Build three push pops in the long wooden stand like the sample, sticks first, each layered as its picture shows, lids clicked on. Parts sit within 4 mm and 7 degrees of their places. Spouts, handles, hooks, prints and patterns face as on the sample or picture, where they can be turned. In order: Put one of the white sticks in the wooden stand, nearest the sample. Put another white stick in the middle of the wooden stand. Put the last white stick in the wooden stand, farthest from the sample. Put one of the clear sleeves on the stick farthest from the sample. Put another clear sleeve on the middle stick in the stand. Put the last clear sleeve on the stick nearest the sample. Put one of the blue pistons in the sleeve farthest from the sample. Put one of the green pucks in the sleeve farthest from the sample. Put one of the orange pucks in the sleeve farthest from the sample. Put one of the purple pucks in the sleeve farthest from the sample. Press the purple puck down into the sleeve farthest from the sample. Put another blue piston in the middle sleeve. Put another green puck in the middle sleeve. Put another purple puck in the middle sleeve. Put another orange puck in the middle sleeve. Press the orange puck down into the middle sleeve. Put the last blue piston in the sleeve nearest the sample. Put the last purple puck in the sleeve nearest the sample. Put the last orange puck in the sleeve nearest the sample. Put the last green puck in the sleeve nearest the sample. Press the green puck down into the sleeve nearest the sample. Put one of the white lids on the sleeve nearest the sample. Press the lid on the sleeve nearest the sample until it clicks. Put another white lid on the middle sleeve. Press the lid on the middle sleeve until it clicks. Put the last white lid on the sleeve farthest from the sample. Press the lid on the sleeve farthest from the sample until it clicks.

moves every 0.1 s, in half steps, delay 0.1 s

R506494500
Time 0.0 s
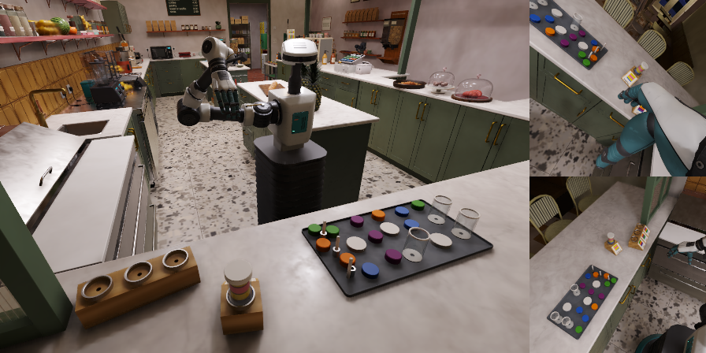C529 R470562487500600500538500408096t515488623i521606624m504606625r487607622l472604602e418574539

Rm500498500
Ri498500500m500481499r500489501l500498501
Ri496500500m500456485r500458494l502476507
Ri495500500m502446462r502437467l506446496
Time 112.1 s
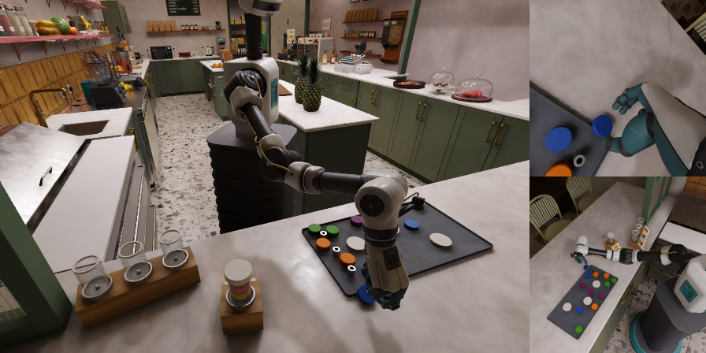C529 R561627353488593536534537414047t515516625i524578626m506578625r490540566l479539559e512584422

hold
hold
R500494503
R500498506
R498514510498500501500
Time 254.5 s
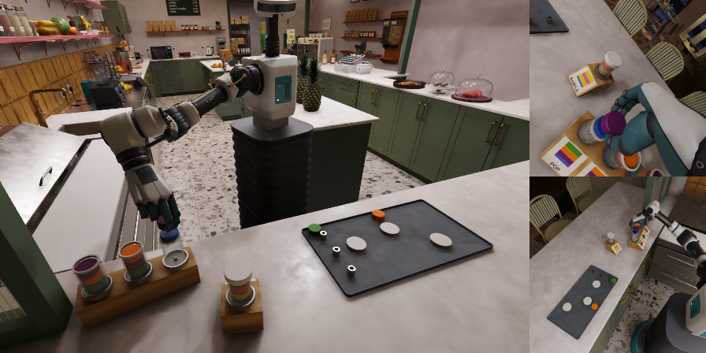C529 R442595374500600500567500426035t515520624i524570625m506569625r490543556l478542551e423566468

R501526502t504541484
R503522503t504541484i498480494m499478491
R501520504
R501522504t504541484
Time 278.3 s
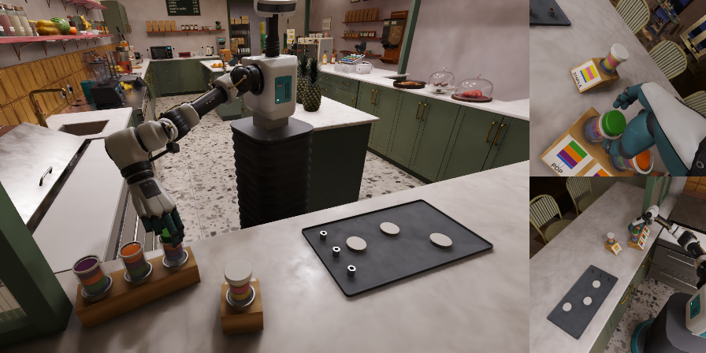C529 R442603374500600500568500427058t515512624i524582625m506588625r490541563l479539556e422568470

R509474498m500497500
R516486488r500499501l501500502
R521492479m500499500
R523498477l500500502
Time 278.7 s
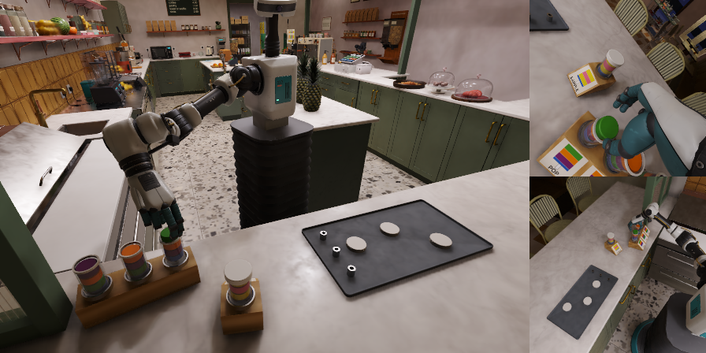C529 R443599373500600499568500426055t515512624i524582625m506582625r490541565l478539558e426569467

R521502482l500500501
R515510490
R507516499
R501520504500502500500
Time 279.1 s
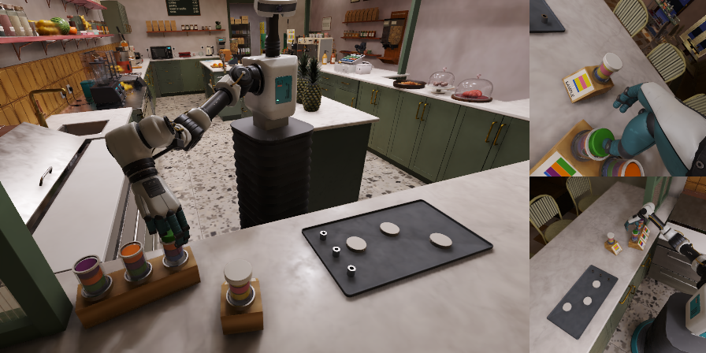C529 R447600368500600500568500427055t515512624i524582625m506581625r490540566l479539560e436572461

R501524504
R500526503
R500526503t500501501
R501516504
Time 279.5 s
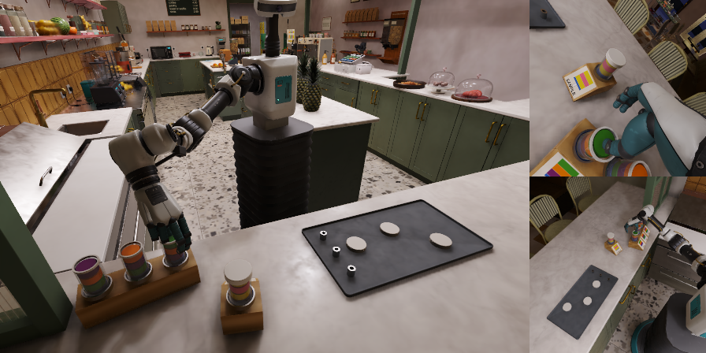C529 R448605368500600500567500426055t515512624i524582625m506581625r490540566l479539560e436573462

Rt501501501
hold
hold
R501498502t503499500
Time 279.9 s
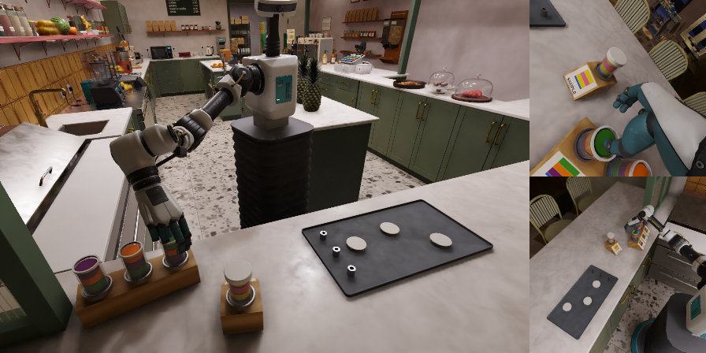C529 R447605368499600500567501426053t513513624i524582625m506581625r490540566l479539560e437573462

R505480503
R522472507499496498500
R543474518499494498500t499500500
R570486529499490498500
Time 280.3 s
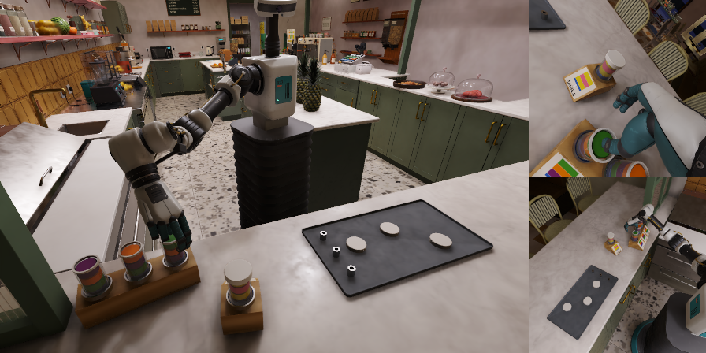C529 R449602368500600501568501427054t516512625i524582625m506581625r490540566l479539560e436573462

R590496536499486498500
R601506536500486500500
R600510535500486500500
R603514535500484500500
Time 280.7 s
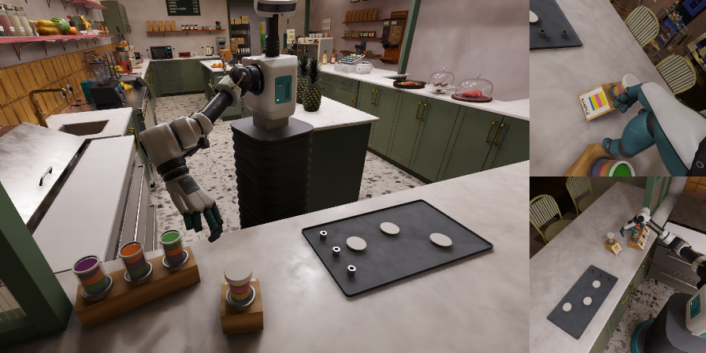C529 R467602374500600500574500433054t515512625i524582625m506581625r490540566l479539560e437578464

R600516535500484500500
R601516536500486500500
R602516538502486499500
R601516536502486499500
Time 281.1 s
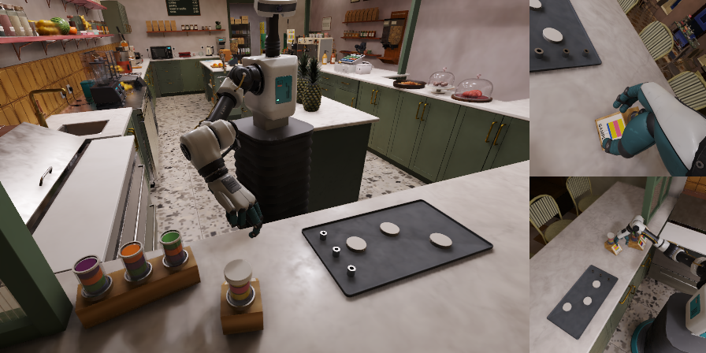C529 R488606381499600500581500442054t515513625i524582625m506581625r490540566l479539560e447588464

R601518536500484500500
R601520536500484500500
R601520536500486500500
R601520536500486500500
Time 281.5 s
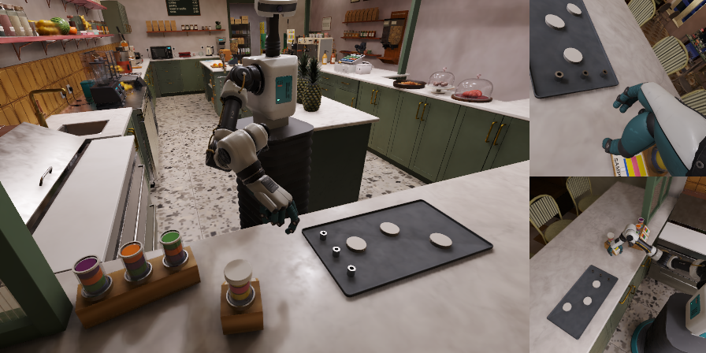C529 R510610388500600500587500451054t515513625i524582625m506581625r490540566l479539560e464596465

R600518535499486498500
R601520536499486498500
R600520535500486500500
R598520536500486500500
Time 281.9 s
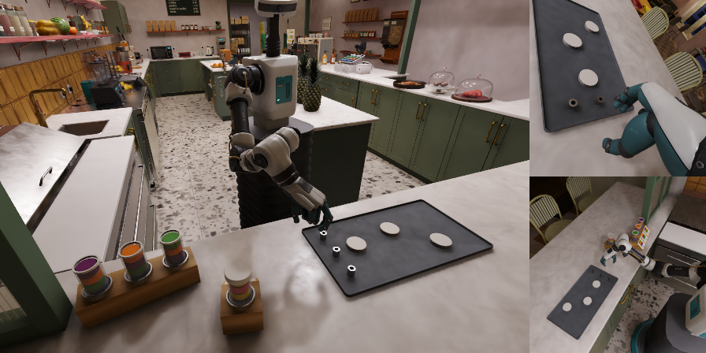C529 R532615395500600500592500461054t515513625i524582625m506581625r490540566l479539560e484601469

R598520536500486500500
R601520536498486501500
R601520536498488501500
R601520536499488498500
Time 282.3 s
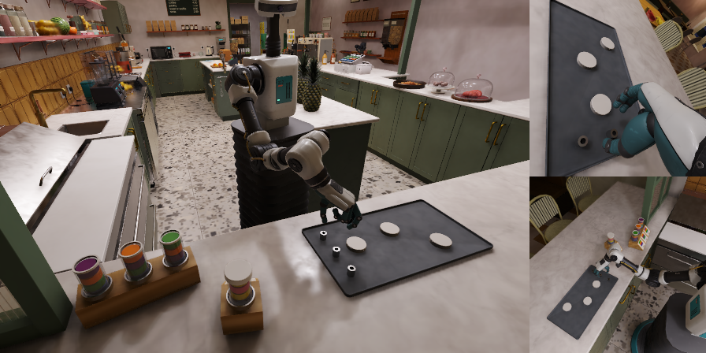C529 R554621402500600500596500471054t515513625i524582625m506581625r490540566l479539560e502601475

R601522536499488498500
R597520535500488500500
R597518535500488500500
R597518535499490498500
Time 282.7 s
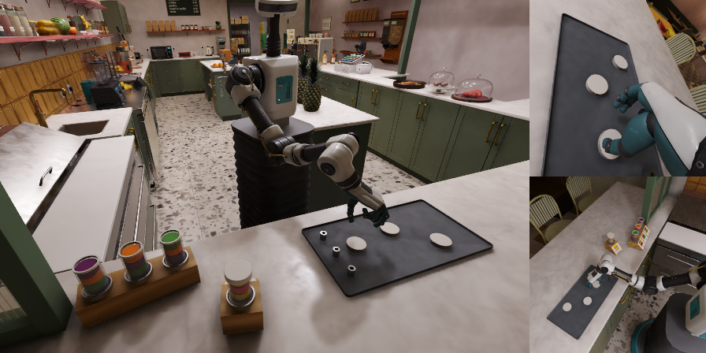C529 R575626409500600501598501480054t515513625i524582625m506581625r490540566l479539560e517596480

R594518534499492498500
R576512529499494498500
R554506522499496498500
R527502513
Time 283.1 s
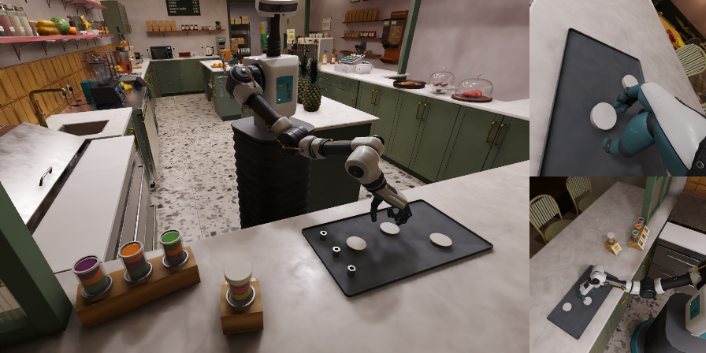C529 R595630416500600500599500486054t515513625i524582625m506581625r490540566l479539560e528589482

hold
hold
hold
hold
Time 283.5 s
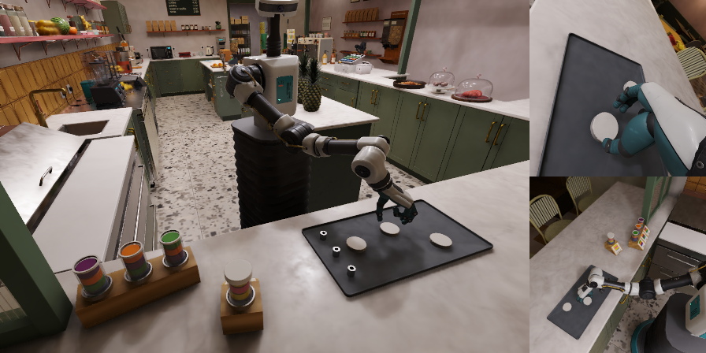C529 R598631417500600500599500487054t515513625i524582625m506581625r490540566l479539560e529587483

hold
R498498501
hold
hold
hold
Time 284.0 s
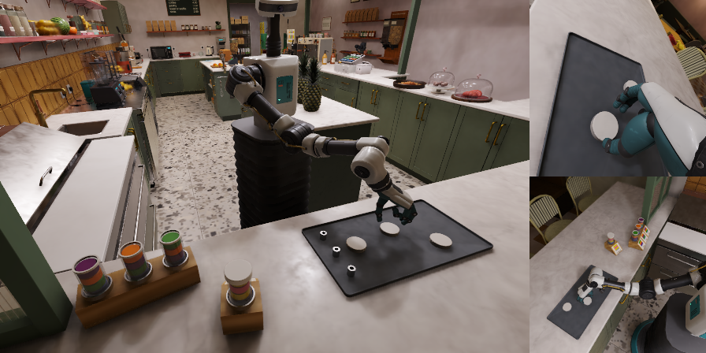C529 R598631417500600500599500487054t515513625i524582625m506581625r490540566l479539560e529587483

R501514502t500492500i500507500m500507500
R503532503
R501540504
R500534503498500501500m500502500
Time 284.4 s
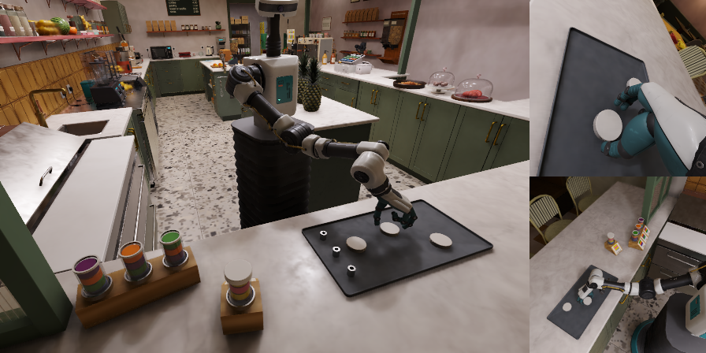C529 R598636417500600500599500487067t515506625i524588625m506587625r490540566l479539560e529587482

R500520503
hold
hold
Rt500504500i500495500m500495500
hold
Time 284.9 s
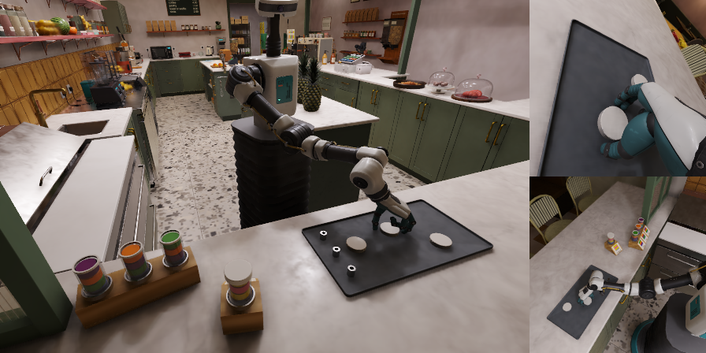C529 R598639417500600500599500487069t515505625i524588625m506588625r490540566l479539560e529587482

Rt500504500i500495500m500495500
Rt500504500i500495500m500495500
Rt500504500i500495500m500495500
Rt500504500i500495500m500495500
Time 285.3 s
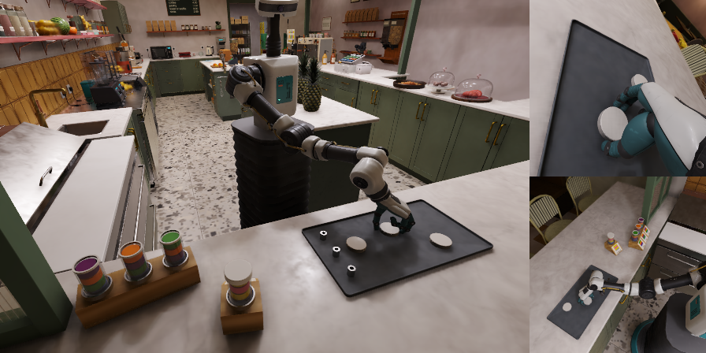C529 R598639417500600500599500487059t515508625i524582625m506583625r490540566l479539560e529587482

Rt500504500i500495500m500495500
Rt500499500i500495500m500495500
Rt500501500i500499500m500500501
Rt500510499i500497499m500498499r500500499l500500499
Rt501519498i499494499m500495498r500500497l501500497
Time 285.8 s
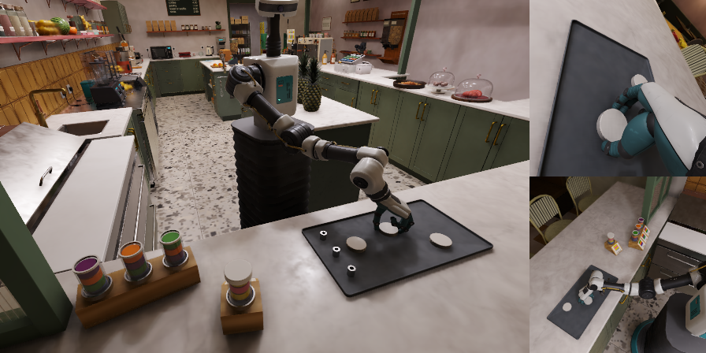C529 R598639417500600500599500487054t515509624i524577625m506577625r490540566l479539560e529587482

Rt502524497i499490499m500491498
R500494503t502522497m500490498r500500497l501501497
R496482501500502500500t502523496i499487498m500488497r500500497
R486466499500504500500t501522497r500500497l500500498
